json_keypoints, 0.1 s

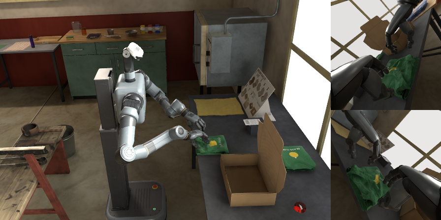R 471 -188 87, 36 11 -93, 81 46 37, 43, tips 17 17 123, 26 77 125, 6 77 125, -15 77 121. L 471 -45 85, 35 -13 -93, -69 63 -34, 43, tips 17 -17 124, 26 -77 125, 6 -77 124, -15 -77 121. Base. Camera 270 -1769 1210, 0 88 -48, 100 -2 -4
{"right": {"points": [427.5, -201.2, 198.1, 445.4, -202.6, 75.3, 496.5, -173.6, 98.7], "thumb": [16.9, 17.1, 123.4], "index": [26.3, 76.9, 124.9], "middle": [5.6, 76.9, 124.7], "ring": [-15.2, 76.8, 121.2]}, "left": {"points": [429.5, -30.0, 197.0, 449.3, -25.0, 74.6, 493.1, -65.2, 96.4], "thumb": [16.8, -16.8, 123.5], "index": [26.2, -76.6, 125.0], "middle": [5.6, -76.8, 124.4], "ring": [-15.3, -76.9, 121.2]}, "base": [0.0, 0.0, 0.000]}

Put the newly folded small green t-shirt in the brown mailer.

{"right": {"points": [438.3, -205.3, 199.6, 450.3, -204.8, 76.1, 498.0, -168.8, 97.2], "thumb": [17.0, 17.0, 123.4], "index": [26.6, 76.9, 124.9], "middle": [5.6, 77.0, 124.7], "ring": [-15.6, 76.8, 121.1]}, "left": {"points": [441.3, -23.7, 199.7, 455.4, -19.7, 76.4, 495.5, -64.9, 95.9], "thumb": [16.9, -16.7, 123.5], "index": [26.6, -76.7, 125.0], "middle": [5.6, -76.9, 124.4], "ring": [-15.6, -76.7, 121.1]}}
